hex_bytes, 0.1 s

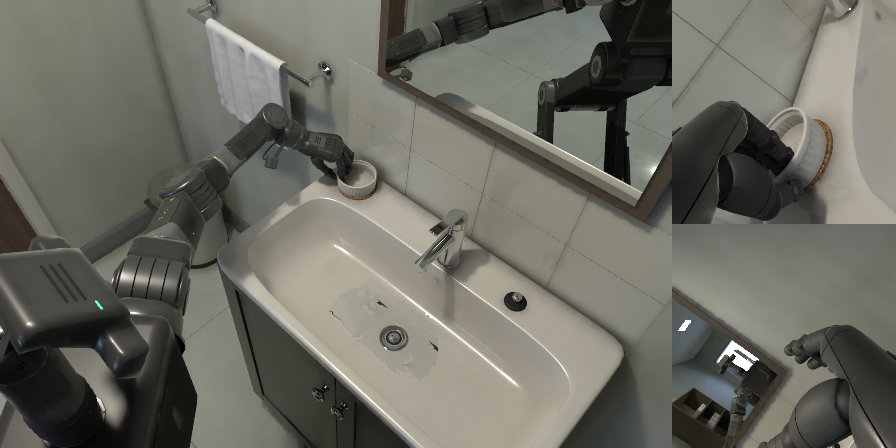R 122 627 190, 8 -16 98, 99 -12 -10, 96, tips 15 -12 123, 21 106 124, 4 106 125, -13 107 122, -28 104 102. L -5 1002 1021, 35 93 9, -92 32 23, 5, tips 16 -33 125, 22 -53 126, 5 -52 126, -12 -60 120, -27 -51 109. Camera 1876, -1 76 65, 100 1 0

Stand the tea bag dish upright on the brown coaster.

8008008008008008000008008008008008008008008008008008008008008008007FF7F27E4800800800D9A80182D7FF7F67AE8007F97A68008007B87FE8007C47FF
